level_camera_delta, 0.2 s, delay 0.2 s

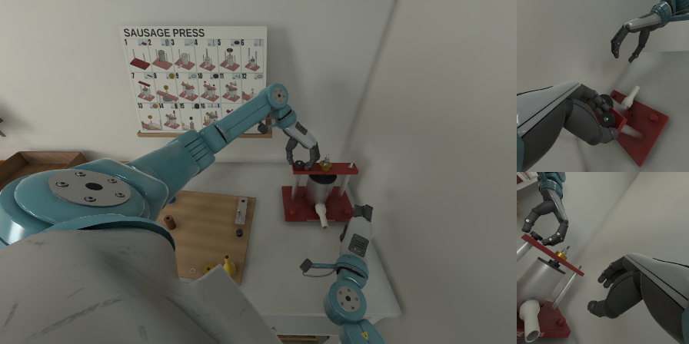R 253 470 325, 34 54 77, 37 -83 42, 40, tips 15 19 124, 21 74 125, 4 74 125. L 134 431 516, 0 100 0, -95 0 32, 36, tips 16 -21 124, 24 -72 126, 6 -72 125. Base. Head 47 42. Camera 627, 0 67 74, 100 0 0

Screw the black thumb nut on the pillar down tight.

R500500500500500500501t500500500m500500500 L500501500500473501502t500500500i500499500m500498500 B500500500
